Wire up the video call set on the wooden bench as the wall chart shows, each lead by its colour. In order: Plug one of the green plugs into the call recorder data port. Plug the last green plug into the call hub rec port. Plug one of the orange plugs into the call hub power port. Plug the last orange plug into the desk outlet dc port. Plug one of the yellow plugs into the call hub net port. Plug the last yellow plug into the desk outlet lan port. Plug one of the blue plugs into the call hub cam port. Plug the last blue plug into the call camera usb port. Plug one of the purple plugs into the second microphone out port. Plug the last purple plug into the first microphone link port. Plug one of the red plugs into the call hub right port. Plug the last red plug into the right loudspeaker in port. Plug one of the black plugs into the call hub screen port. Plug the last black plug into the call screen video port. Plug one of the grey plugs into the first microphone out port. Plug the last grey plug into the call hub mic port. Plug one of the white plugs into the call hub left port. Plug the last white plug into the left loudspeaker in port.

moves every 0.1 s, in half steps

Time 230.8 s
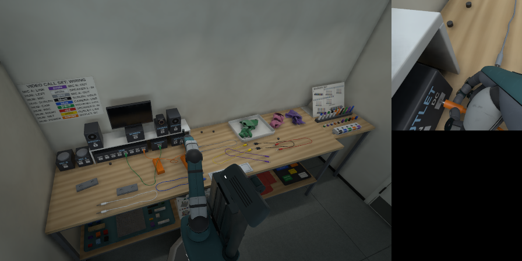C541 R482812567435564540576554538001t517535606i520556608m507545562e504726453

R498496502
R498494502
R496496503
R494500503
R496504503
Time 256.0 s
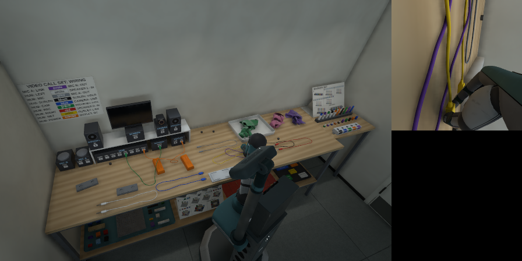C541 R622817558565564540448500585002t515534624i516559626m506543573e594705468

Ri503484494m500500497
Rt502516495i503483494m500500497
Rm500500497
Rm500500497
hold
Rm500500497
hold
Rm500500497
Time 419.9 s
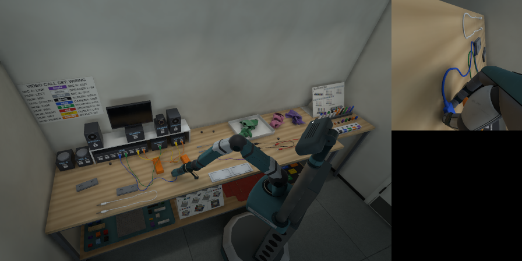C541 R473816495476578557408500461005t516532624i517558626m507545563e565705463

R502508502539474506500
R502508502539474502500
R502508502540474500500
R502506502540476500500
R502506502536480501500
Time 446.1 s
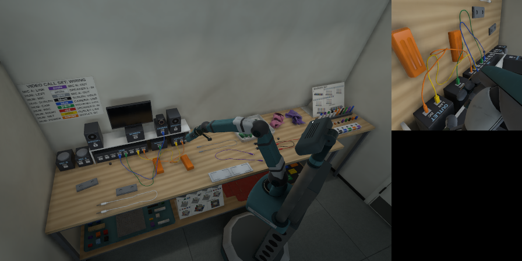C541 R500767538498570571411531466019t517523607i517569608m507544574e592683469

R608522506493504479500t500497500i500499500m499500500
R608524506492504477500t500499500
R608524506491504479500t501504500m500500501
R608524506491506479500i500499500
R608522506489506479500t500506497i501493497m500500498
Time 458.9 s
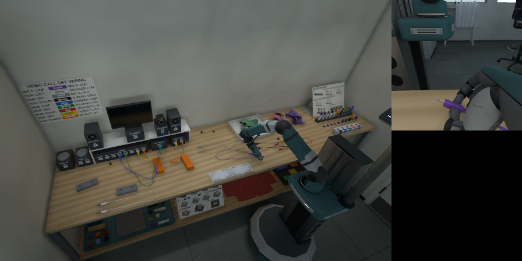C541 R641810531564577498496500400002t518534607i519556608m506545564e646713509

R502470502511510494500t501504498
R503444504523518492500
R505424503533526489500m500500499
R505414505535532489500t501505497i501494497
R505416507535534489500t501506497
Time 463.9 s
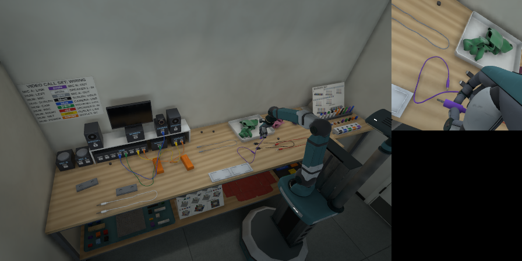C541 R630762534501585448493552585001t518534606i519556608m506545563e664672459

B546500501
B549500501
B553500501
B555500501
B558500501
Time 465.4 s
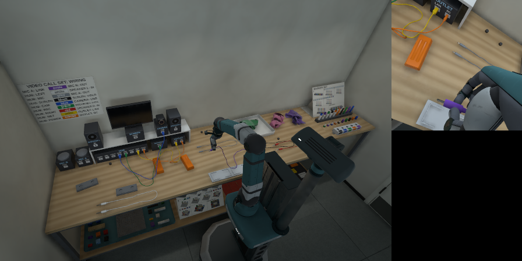C541 R534762500501585448492552585001t518534606i519556608m506545563e570672426

B577500501
B578500501
B578500501
B577500502
B577500502
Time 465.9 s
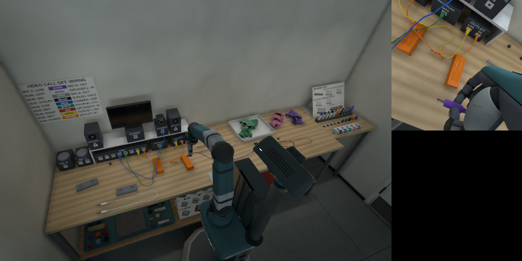C541 R495762486501585448492552585001t518534606i519556608m506545563e531672412

B578500501
B576500501
B575500501
B574500501
B573500501
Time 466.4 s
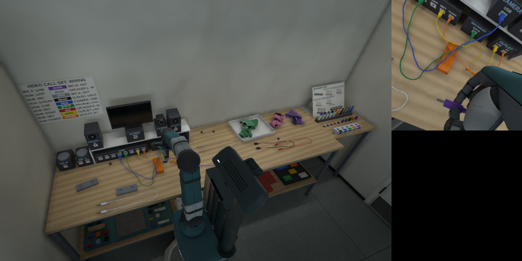C541 R461762474501585448492552585001t518534606i519556608m506545563e493672398

B572500501
B570500501
B568500501
B565500501
B563500501
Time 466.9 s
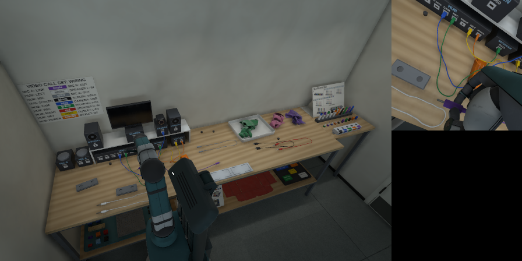C541 R422762460502585448491552585001t518534606i519556608m506545563e458672386

B561500501
B558500501
B555500501
B552500501
B548501501
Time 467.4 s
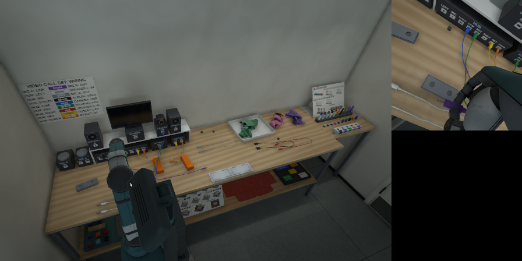C541 R393762449502585448491552585001t518534606i519556608m506545563e430672375

B546501501
B542500499
B538500498
B534500500
B531500501
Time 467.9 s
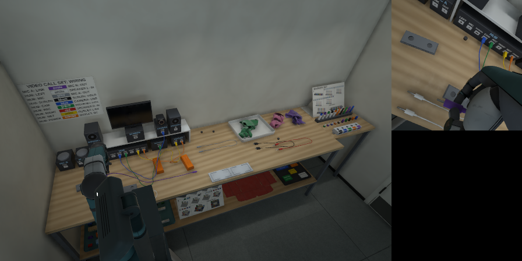C541 R374762442502585448491552585001t518534606i519556608m506545563e409672367

B527500500
B523500500
B519500500
B515500501
B511500501
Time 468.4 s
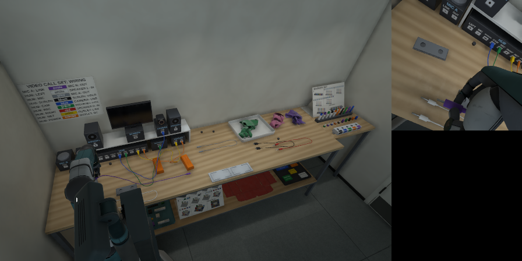C541 R361762437502585448491552585001t518534606i519556608m506545563e398672363

B506500500
hold
hold
hold
hold
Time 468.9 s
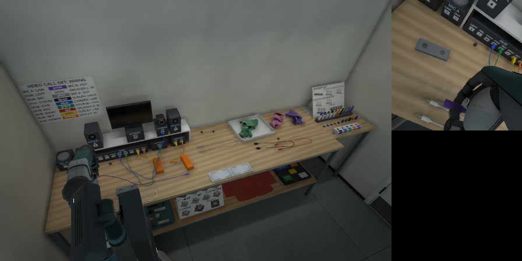C541 R360762437502585448491552585001t518534606i519556608m506545563e397672363

hold
hold
hold
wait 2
R487504508503516504500
R470508517505532507500
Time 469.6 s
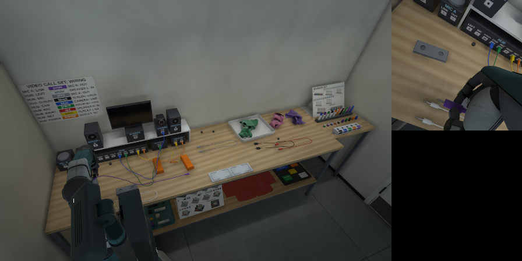C541 R358763438497586449497551586001t518534606i519556608m506545563e397672363

R457510523505544509500
R449508526506548513500t500505498i501494496
R438508534506550515500t500506498i501493496
R427506539507550517500t501507497i502492495
R419502543505550517500t501508496i502491495
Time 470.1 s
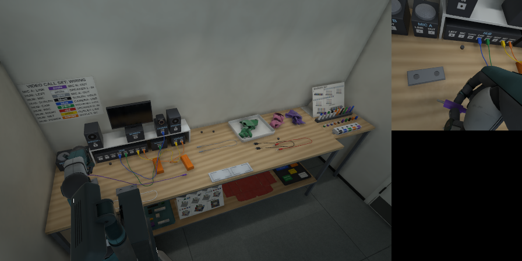C541 R341765447466586462529548583001t517534606i519556607m506545563e393673368

R416500543505550519500t501509495i502490494
R414500543503548520500
R414502543503548522500
R414502545501548522500t502509496i502491495
R416500543500548524500
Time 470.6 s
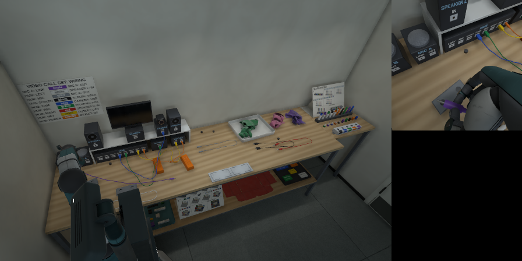C541 R317764460438577484552555565000t517534606i519555607m506545563e384677377

R421502540499544522500
R428506535499538520500
R429520537497538523500
R423538540497540523500
R429560537495538523500
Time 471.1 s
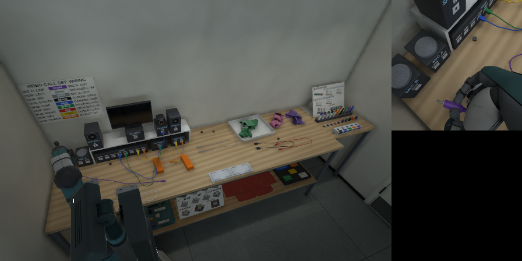C541 R299768470424565506560567545000t517534606i520555607m506545563e373685386

R436578532497532519500
R448590528496526517500
R457598525498520512500
R463602522498516510500
R465600524498516510500
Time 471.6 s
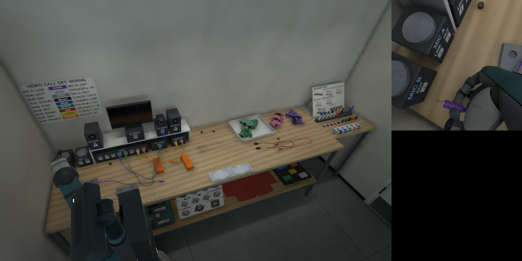C541 R283794479419554522558577527000t517534606i520555607m506545563e361700397

R464596532500514510500
R466588542499512508500
R473564547499510504500
R483536545
R492514529
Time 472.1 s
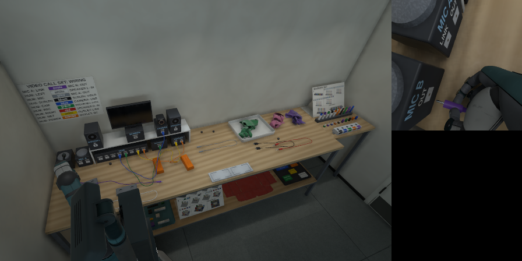C541 R276811490419551528557580521000t517534606i520555607m506545563e352719406

Rt502508496i500493496
Rt502505498i500495498
Rt502504498i500496498
hold
hold
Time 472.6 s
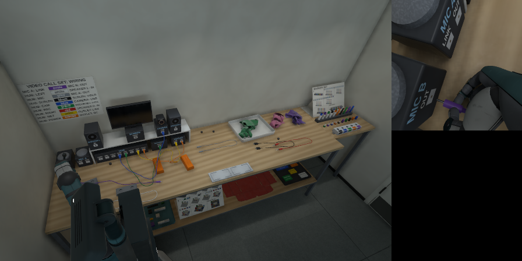C541 R276811490418550529557580521001t518534606i519556608m506545563e352720407

hold
hold
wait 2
R499500504500502500500
R497502509498502500500
R497504509498502498500
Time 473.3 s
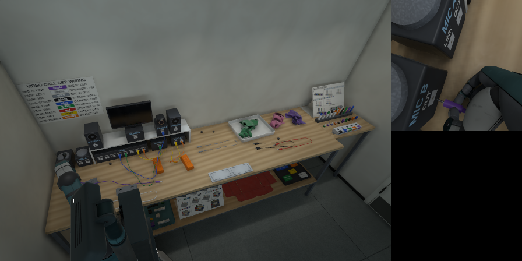C541 R275811491419551529557580520001t518534606i519556608m506545563e352721407

R497502509
R499500508
R497498509500502500500
R497500507
R497500505
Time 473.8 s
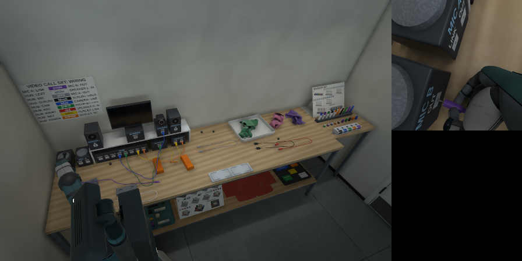C541 R275811493419551529557580519001t519534606i519556608m506545563e352724408

R499500506
R499500506
R499498506
Ri501495497
Rt501506497i501494496
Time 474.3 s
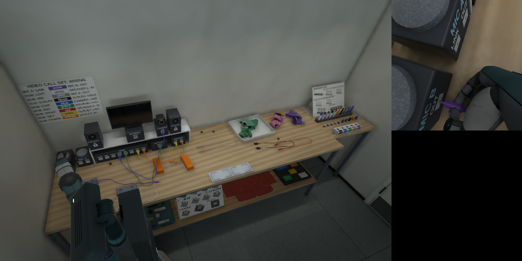C541 R275811494419551529558579519001t518534606i519556608m506545563e351725409

Rt501507497i501493496
Rt501508496i502492496
Rt502509496
Ri502491495
hold
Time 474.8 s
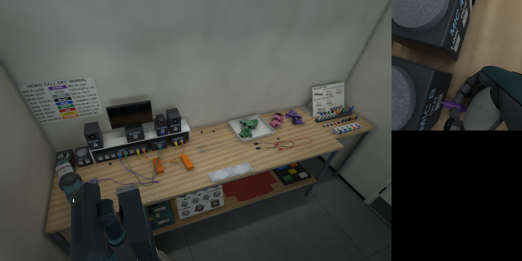C541 R275811494419551529558579519001t518535606i520556608m506545563e351725409

hold
R497498505t502512494i501488493
R495496507t502515492i501485491
R493496509t502516492
R493498509i503485491
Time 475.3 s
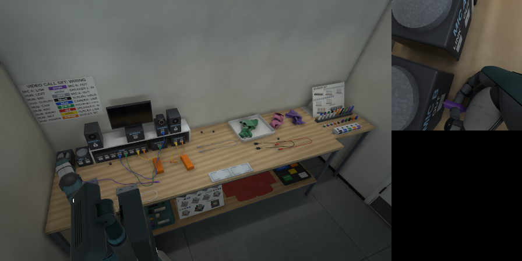C541 R274811495419551529558579519000t517535606i520556608m506545563e351726409

R493498509i503484490
R494498511i503484490
R494498513
R494498515
R492498513500502502500
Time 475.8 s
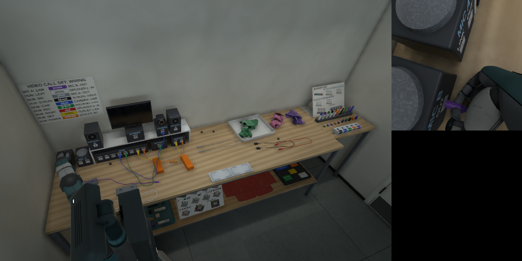C541 R274811496420552530558579519000t516536606i519556608m506545563e351728410

hold
hold
R498498500t504513493i503486492
R501500496t502506497i501494497
R501500496t500499500i500501500
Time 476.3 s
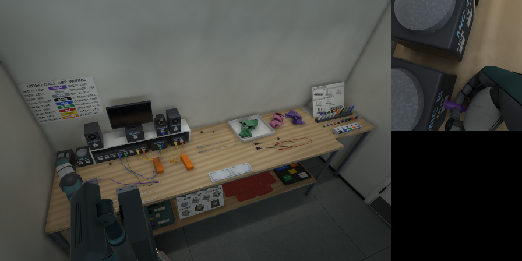C541 R274811496419551530557580518001t517535606i519556608m506545563e351728410

R502500498t499497501i500503500
Rt499496501i500505500
R502498498t499493498i499511499m500499504
R502490488t500491499m500498507
R507480477t501495500i499506500m500498507
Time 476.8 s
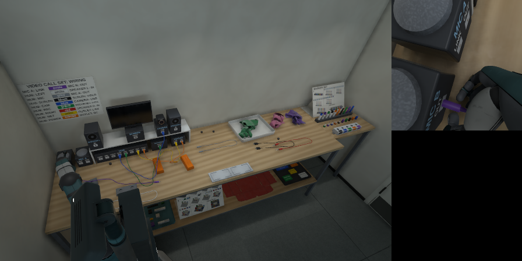C541 R274810495419551530557580518013t516527606i518566607m506543566e352726409

R511472468t501499501m500500506
R513466464500498500500m500501505
R515460455
R517452449500496500500t500501500
R515454451m500500501
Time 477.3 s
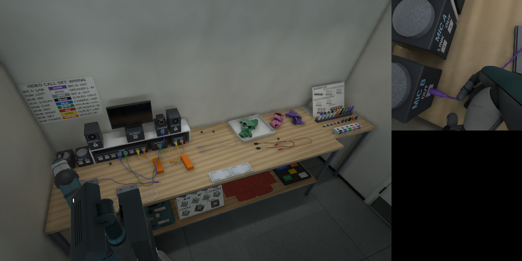C541 R279799483418550529556580520015t517526607i517568608m506544574e355710402

R512466462
R505484479498498498500
R501494494
hold
hold
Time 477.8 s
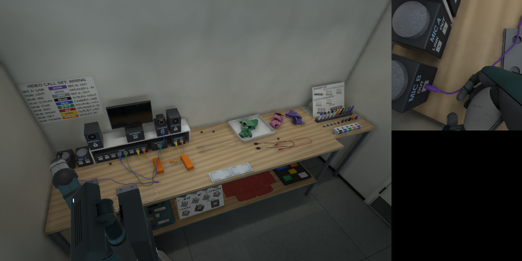C541 R280796480419551528557580520015t517526607i517568608m506543574e357704399

R516488483509482495500
R531476467516464487500
R544466455522454485500
R545464451524448482500
R547464450525446480500
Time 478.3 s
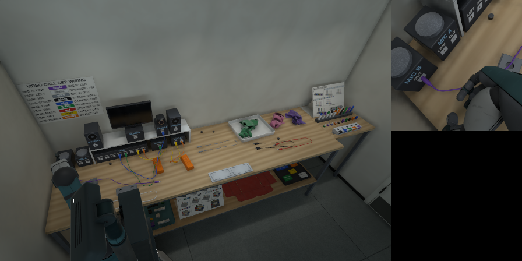C541 R288790471418557510554569549015t517526607i517568608m506543574e364694392

R547464450525446478500
R547464448525448478500
R547464448527448478500
R547462448527448478500
R545462449527448476500
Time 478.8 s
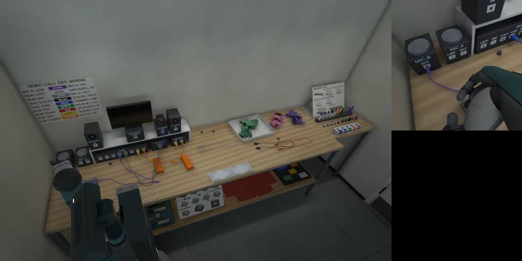C541 R303780455434574488529540587015t517526607i517568608m506543574e376681380

R543464449527448476500
R543466451525450476500
R538468456523454476500
R533472463519462481500
R519484477512476488500
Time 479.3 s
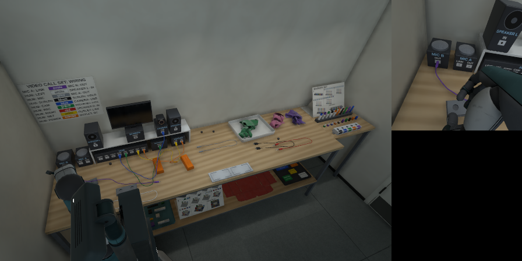C541 R314772444456588483497517599015t517526607i517568608m506543574e387674368

hold
hold
hold
hold
hold
B500500495
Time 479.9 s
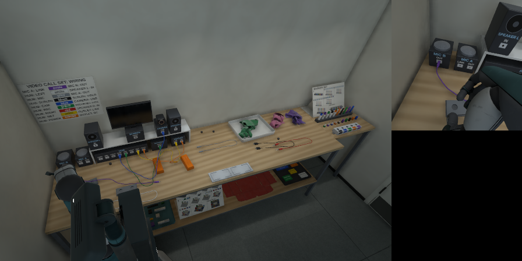C541 R314772443457589483495516599015t517526607i517568608m506543574e388673367

B500500481
B500500463
B500500453
R500500502 B500500455
B500500468
